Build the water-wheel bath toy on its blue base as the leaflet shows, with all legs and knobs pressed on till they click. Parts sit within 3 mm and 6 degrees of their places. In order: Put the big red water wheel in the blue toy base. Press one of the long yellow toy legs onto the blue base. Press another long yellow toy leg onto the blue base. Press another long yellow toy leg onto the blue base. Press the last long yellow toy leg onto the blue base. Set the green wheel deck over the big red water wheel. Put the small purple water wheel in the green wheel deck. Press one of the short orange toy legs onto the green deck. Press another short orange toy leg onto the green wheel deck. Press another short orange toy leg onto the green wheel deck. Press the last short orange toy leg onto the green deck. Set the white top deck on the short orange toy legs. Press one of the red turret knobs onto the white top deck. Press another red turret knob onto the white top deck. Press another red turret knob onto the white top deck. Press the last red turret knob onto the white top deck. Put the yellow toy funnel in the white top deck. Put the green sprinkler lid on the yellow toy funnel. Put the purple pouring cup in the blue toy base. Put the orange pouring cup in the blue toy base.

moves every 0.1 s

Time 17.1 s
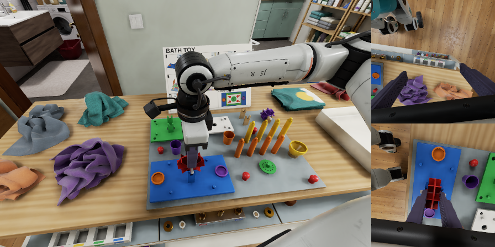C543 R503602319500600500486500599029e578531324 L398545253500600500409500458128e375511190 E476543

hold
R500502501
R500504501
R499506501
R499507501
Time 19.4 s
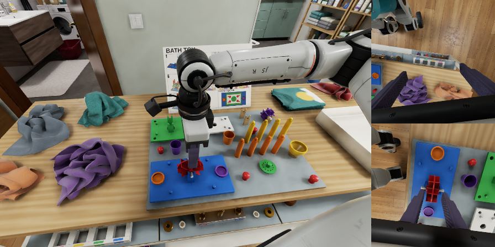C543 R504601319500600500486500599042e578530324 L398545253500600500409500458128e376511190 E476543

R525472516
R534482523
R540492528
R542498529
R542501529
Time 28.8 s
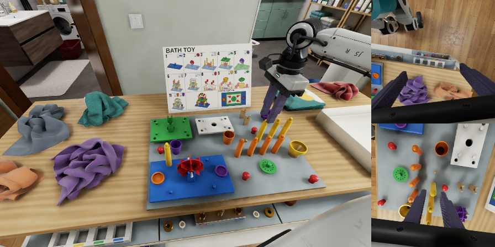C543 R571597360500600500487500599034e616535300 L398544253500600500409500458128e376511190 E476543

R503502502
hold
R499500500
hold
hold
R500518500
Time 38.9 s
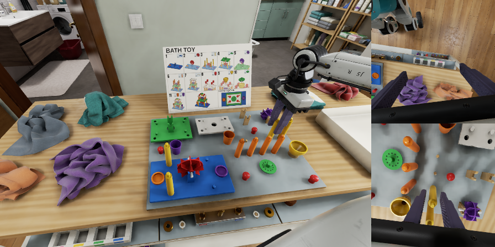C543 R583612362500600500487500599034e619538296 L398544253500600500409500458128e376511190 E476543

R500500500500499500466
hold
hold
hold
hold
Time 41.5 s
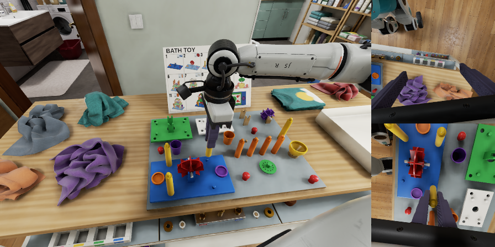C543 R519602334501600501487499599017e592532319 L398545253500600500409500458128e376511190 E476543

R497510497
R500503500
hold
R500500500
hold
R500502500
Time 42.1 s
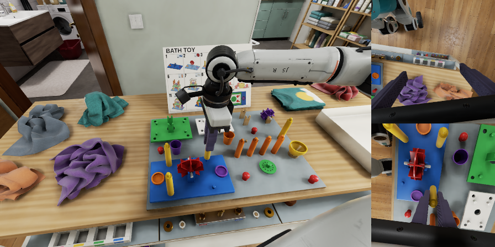C543 R518604333500600500487500599017e591533319 L398545253500600500409500458128e376511190 E476543

R500504500
R500507500
R500508500
R500509500
R500510500
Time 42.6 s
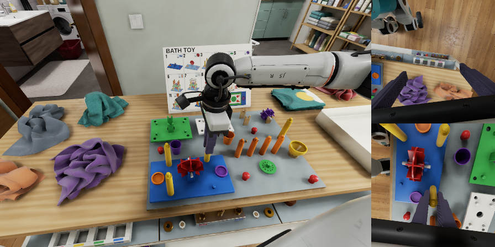C543 R518609333500600500487500599017e591535319 L398545253500600500409500458128e376511190 E476543

R500509500
R500509500
R500509500
hold
hold
R500505500500500501513
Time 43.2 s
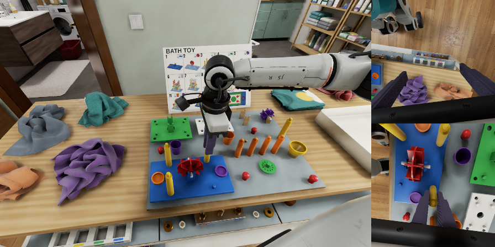C543 R518609334500600500487500599017e591535320 L398545253500600500409500458128e375511190 E476543

R500501500
R500500500
hold
hold
hold
hold
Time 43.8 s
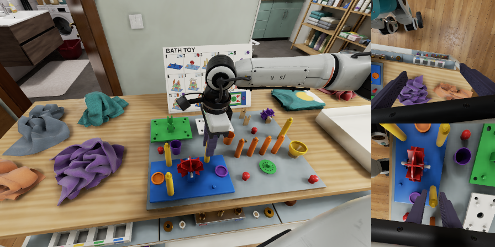C543 R518609333499600500487499599030e591535319 L398545253500600500409500458128e376511190 E476543

hold
R500483500
R502466500
R507458502
R515459505e509483493
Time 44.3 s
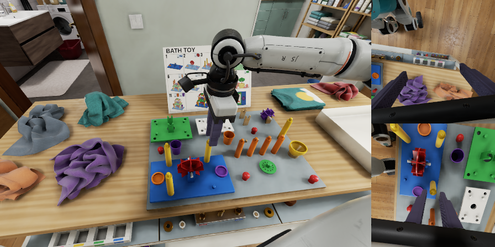C543 R519597334499600501487499599030e593531318 L398545253500600500409500458128e376511190 E476543

R527468510
R538479514
R544492516499499499500
R546500517
R546505518500500499500
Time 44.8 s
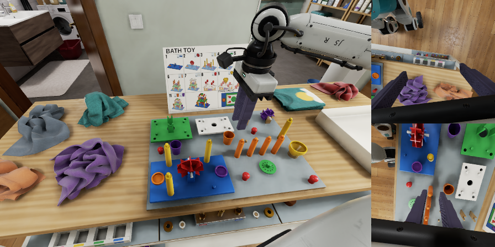C543 R542587343499600500486500599030e606530309 L398545253500600500409500458128e376511190 E476543

R546507518
R546507517
R546507517
R545507517
R545506517500500499504
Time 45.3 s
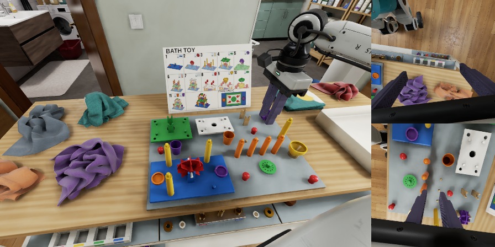C543 R568591353499600500486500599030e617535299 L398545253500600500409500458128e375511190 E476543

R546506518
R545507517
R544507517
R541507516
R531509512
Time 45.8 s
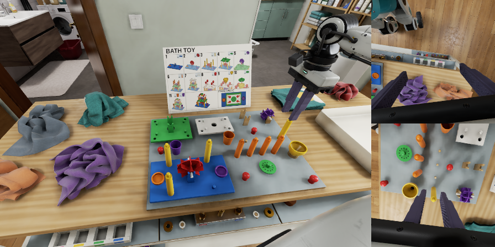C543 R591595362500600500486500599034e621536294 L398545253500600500409500458128e375511190 E476543

R520511507
R510508503
hold
R500500500
hold
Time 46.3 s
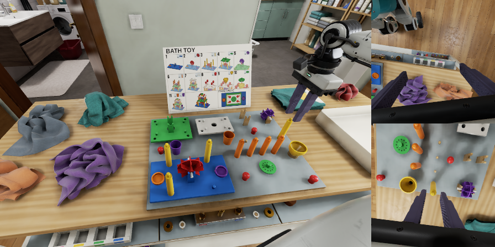C543 R595598363500600500486500599034e621537293 L398545253500600500409500458128e376511190 E476543

R500503500
R500517500
R500532500
R499534501
R499527500
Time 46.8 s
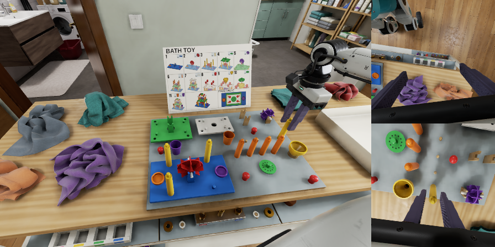C543 R595611363500600500486500599034e621538293 L398545253500600500409500458128e375511190 E476543

R500514500
hold
R500500500
R500500500500500501466
hold
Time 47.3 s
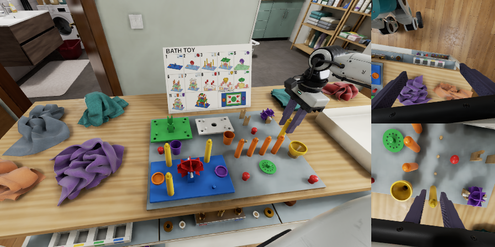C543 R595613363500600500486500599034e621539293 L398545253500600500409500458128e376511190 E476543

hold
hold
hold
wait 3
R500483500
R499465500
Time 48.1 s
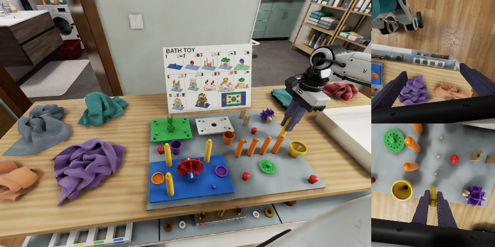C543 R595610363499600500486500599017e621538293 L398545253500600500409500458128e375511190 E476543

R496454497
R491452493500500499500
R481457486
R471466479
R464480474
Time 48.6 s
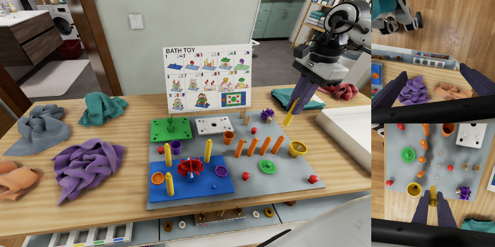C543 R587586357501600501486499599017e622536293 L398545253500600500409500458128e375511190 E476543

R459493471
R456501469
R456505468
R456507468
R456507468
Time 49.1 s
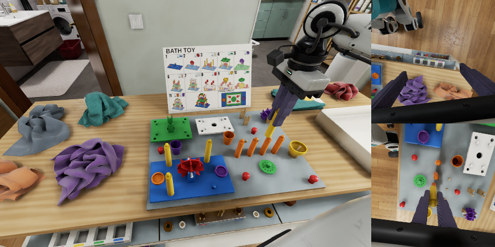C543 R564586340501600501486499599017e620536294 L398545253500600500409500458128e376511190 E476543

R455507468e489495513
R455507469
R456506469
R456507468
R456509469
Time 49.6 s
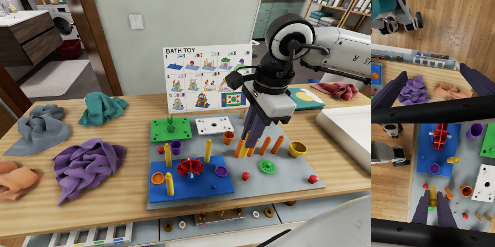C543 R540589323501600501486499599017e611534305 L398545253500600500409500458128e375511190 E476543

R457512470
R462520472e470498523
R468527477
R480528486
R492525494
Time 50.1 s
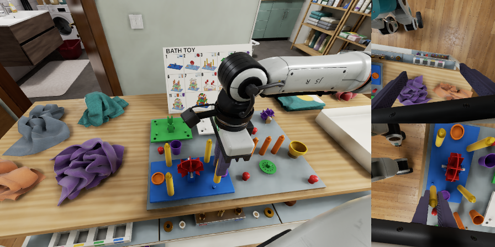C543 R522599310501600500486500599017e596535317 L398545253500600500409500458128e376511190 E476543

R498515499
hold
R500500500
hold
R500500500
R500502500
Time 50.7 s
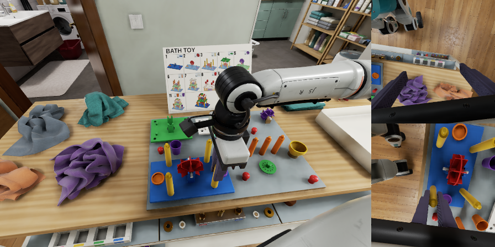C543 R521605309500600500486500599017e595537317 L398545253500600500409500458128e375511190 E476543

R500505500
R500507500
R500508500
R500508500
R500509500
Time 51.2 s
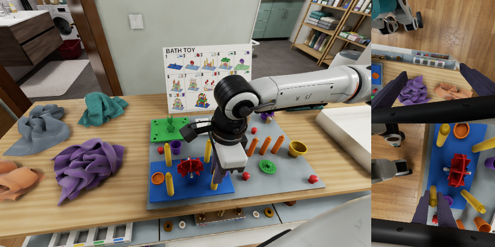C543 R521609309500600500486500599017e595538317 L398545253500600500409500458128e376511190 E476543

R500509500
R500509500
R500509500
hold
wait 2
R500505500500500500513
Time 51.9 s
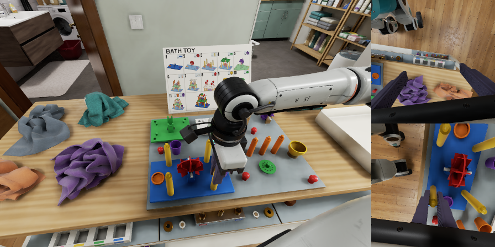C543 R521609309500600500486500599017e595539317 L398545253500600500409500458128e375512190 E476543

R500501500
hold
hold
hold
hold
R500499500
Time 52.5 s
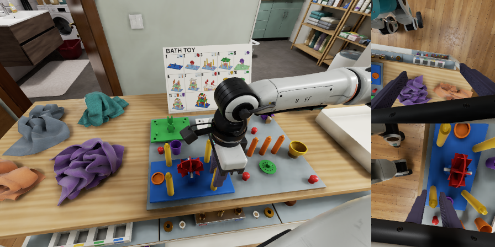C543 R521609309500600500486500599030e595539317 L398545253500600500409500458128e376511190 E476543

hold
hold
hold
R500482501
R499463501
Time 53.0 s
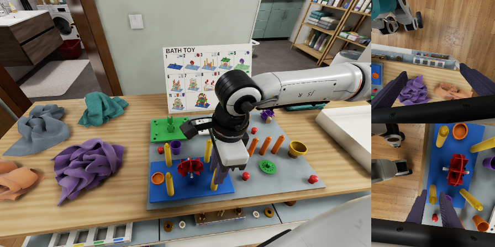C543 R521606309500600500486500599030e595538317 L398545253500600500409500458128e375511190 E476543

R496454505
R493454512e491478503
R486465523
R480480534
R476497541
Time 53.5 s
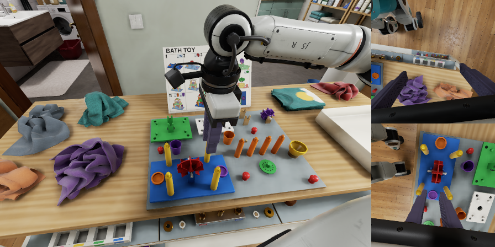C543 R513585321500600500486500599030e589529320 L398545253500600500409500458128e376511190 E476543

R474509544
R474516544
R474518544501500500538
R475519544
R475519544e468504507
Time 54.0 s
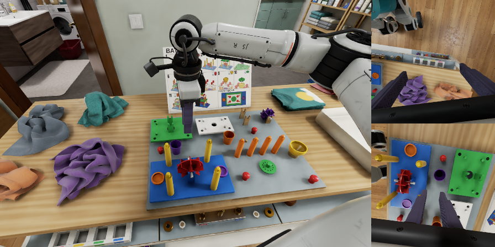C543 R499594345501600499486501599030e572532325 L398545253500600500409500458128e376511190 E476543

R474519544
R474518544
R475519543
R477519540
R483519531
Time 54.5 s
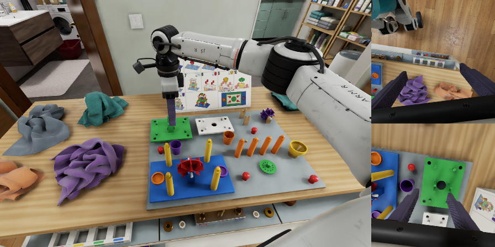C543 R485603367501600499486501599068e549536326 L398545253500600500409500458128e376511190 E476543

R489518520
R495511511
hold
R500501501
hold
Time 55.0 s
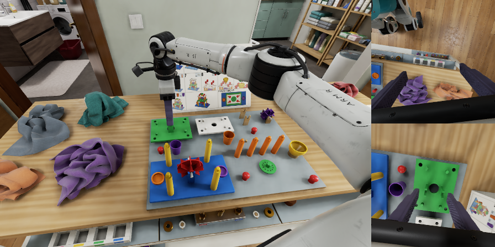C543 R483607371500600500486500599068e543538326 L398545253500600500409500458128e376511190 E476543

R500503501
R500515502
R499527503
R499529502
R500523501
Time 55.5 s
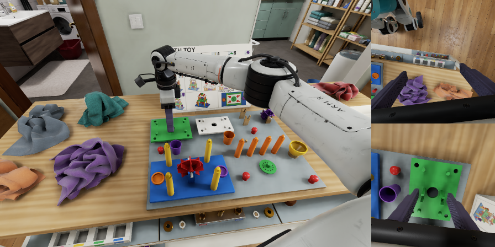C543 R483617372500600500486500599068e541543325 L398545253500600500409500458128e376511190 E476543

R501512500500500501500
hold
R500500500
R499500500500500500460
R500500500500500500460
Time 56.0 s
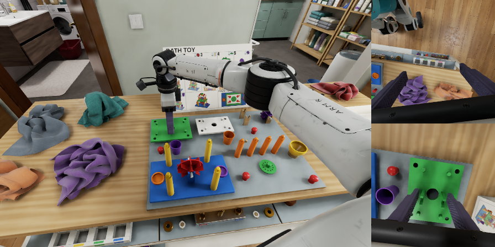C543 R483620372500600500486500599065e541545325 L398545253500600500409500458128e376511190 E476543

R500500500500500500460
R500500500500500500460
R500500500500500500490
R500500500500500500490
R500500500500500500490
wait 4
R500484500
R501467499
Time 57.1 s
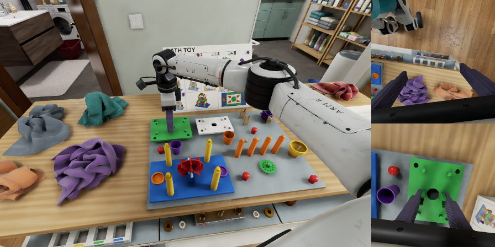C543 R483617372500600500486500599052e542543325 L398545253500600500409500458128e376511190 E476543

R502455495
R504453488
R507456478
R511462470
R514472462
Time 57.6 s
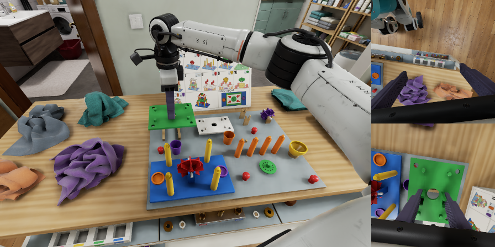C543 R486594363499600501486499599052e553532326 L398545253500600500409500458128e376511190 E476543

R516481456499500499500
R517488453
R517492451
R517493451
R517494452e524493495
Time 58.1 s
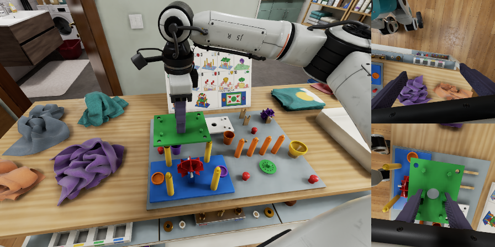C543 R496586337500600501486499599052e570529325 L398545253500600500409500458128e376511190 E476543

R516496453e520493495
R515499457e516498496
R510507471e510503498
R505514485e504507500
R501511494
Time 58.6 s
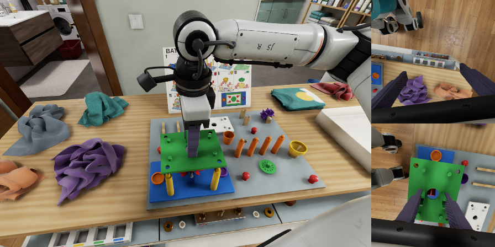C543 R503588319500600501486499599052e577529324 L398545253500600500409500458128e375511190 E476543

R500504498
hold
hold
R499502500
R499504500
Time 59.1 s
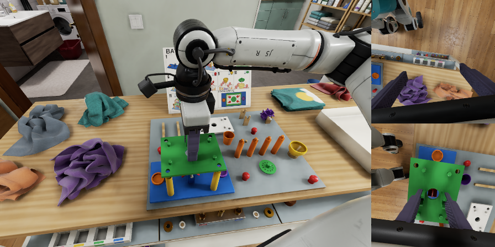C543 R503590319500600500486500599052e577530324 L398545253500600500409500458128e375512190 E476543

R500506500
R500507500
R500507500
R500506500
R500506500
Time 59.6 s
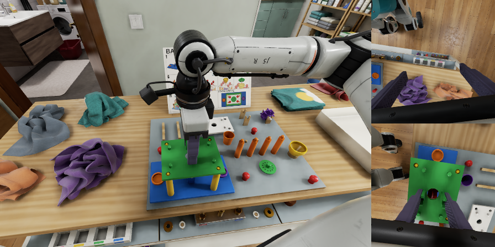C543 R503594319500600500486500599052e577532324 L398545253500600500409500458128e375512190 E476543

R500506500
R500504500
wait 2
R500501500500500500514
R500500500
hold
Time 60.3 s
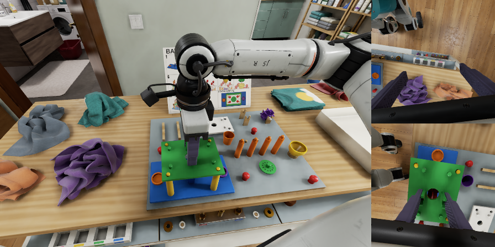C543 R503595319500600500486500599055e578532324 L398545253500600500409500458128e375512190 E476543

hold
hold
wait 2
R501483500
R502465501500500499478
R507458504
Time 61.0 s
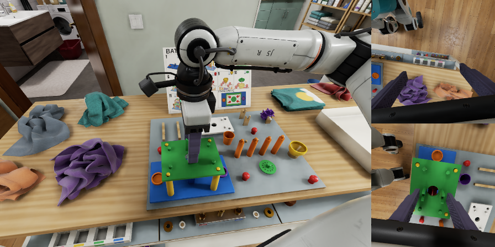C543 R503587319500600500486500599066e577529324 L398545253500600500409500458128e375512190 E476543

R516460507
R529472514500500500500
R539488519
R543501522
R543510523e537508482
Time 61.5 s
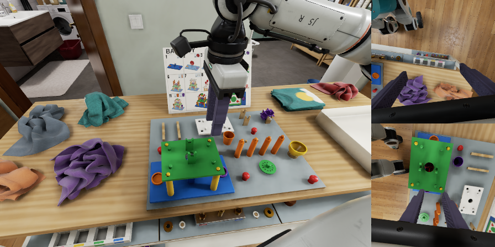C543 R520576327500600500486500599044e592527318 L398545253500600500409500458128e375512190 E476543

R542513524
R541514525
R540516527
R538517529
R537516530
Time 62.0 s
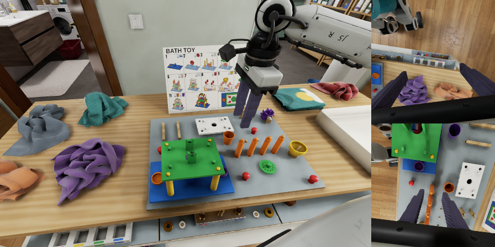C543 R542584342500600500486500599044e607533309 L398545253500600500409500458128e375511190 E476543

R536517532
R534517533
R533517534
R533517534
R532516535
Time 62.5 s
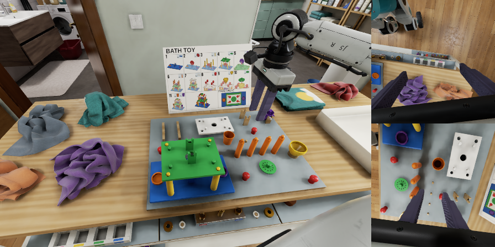C543 R560592359500600499486501599044e611536306 L398545253500600500409500458128e375511190 E476543

R532515535e495500504
R532514536e493500506
R532513536e489502510
R532513536e485502512
R531513536
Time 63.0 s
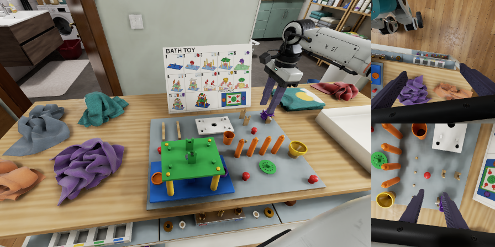C543 R578601379500600499486501599044e605537311 L398545253500600500409500458128e375511190 E476543

R528513533
R520514525
R513513517
R506508509
hold
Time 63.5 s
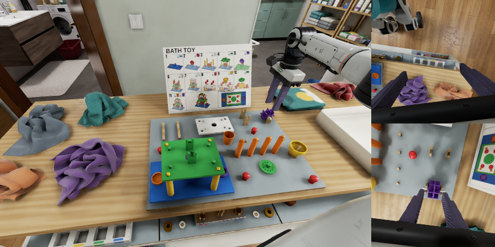C543 R590608392500600500486500599044e595539317 L398545253500600500409500458128e376511190 E476543

R499500501
hold
R499502501
R500510501500499500500
R501518501
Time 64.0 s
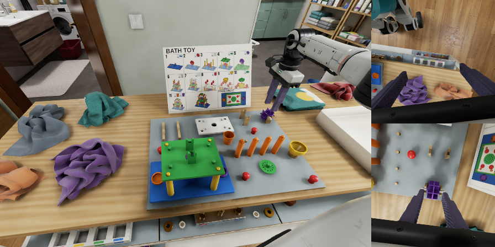C543 R590610393500600500485500599044e594540318 L398545253500600500409500458128e376511190 E476543

R501519501500499500500
R501515501500498500500
R500508500
hold
hold
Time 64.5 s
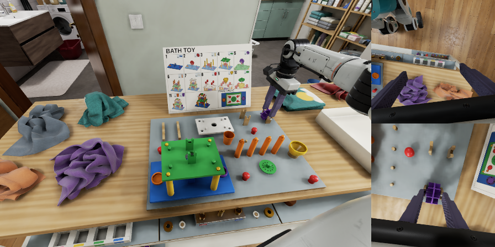C543 R590617393500600500483500599044e593543318 L398545253500600500409500458128e376511190 E476543

R500500500501500500460
R500500500500500500460
R501500500500500500460
hold
R500500500500500500461
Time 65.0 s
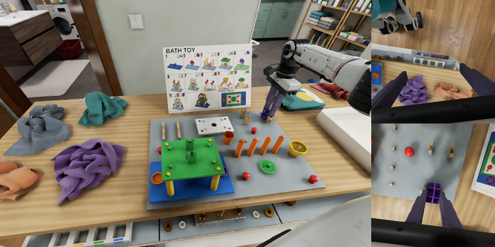C543 R591617393500600501483499599030e594543318 L398545253500600500409500458128e376511190 E476543

hold
hold
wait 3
R500484500
R499468499
R496458494
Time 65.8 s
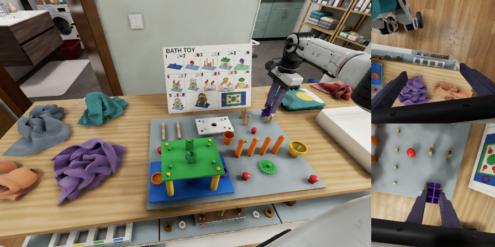C543 R590610393500600501483499599029e595540317 L398545253500600500409500458128e375511190 E476543

R491456487500501500500
R485461478
R478470470
R474478464
R471484461
